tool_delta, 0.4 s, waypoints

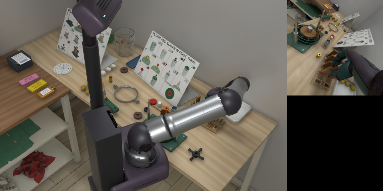R 373 1233 1238, 0 100 0, -76 0 65, 20, tips 15 29 125, 24 64 125, 6 64 125, -10 40 66, -22 39 59. Base. Camera 1391, 1 68 73, 100 -1 0

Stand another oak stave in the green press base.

R496493546500500497500t500500500i499500500m499500500r500500500l500500500 B500500500
